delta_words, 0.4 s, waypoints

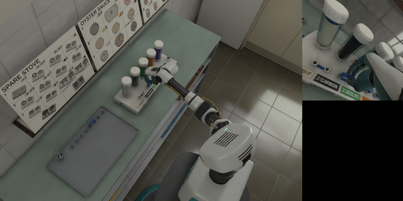R 96 1395 963, -2 100 0, -81 -2 59, 5, tips 14 36 124, 24 55 125, 7 57 125, -10 43 56, -22 42 51. Base. Camera 1485, 6 86 51, 100 -8 0

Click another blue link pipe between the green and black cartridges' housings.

R down 9 near 1 close 5t503524490i496488494m498488494r500500500l501499501 B500500500
